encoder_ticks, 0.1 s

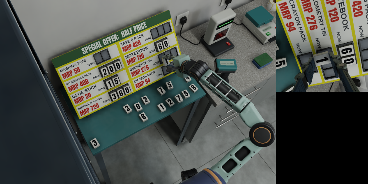R joints 79 51 100 100 -65 46 -69, 645 -107 152, 72 13 -68, 67 11 73, 41. Torso joints 178. Base. Camera -84 331 1334, 45 -17 -87, -33 -94 2
2949,2633,3185,3185,1309,2575,1258,41,178,0,0,2048

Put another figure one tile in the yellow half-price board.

2937,2644,3159,3187,1275,2525,1267,32,178,0,0,2048
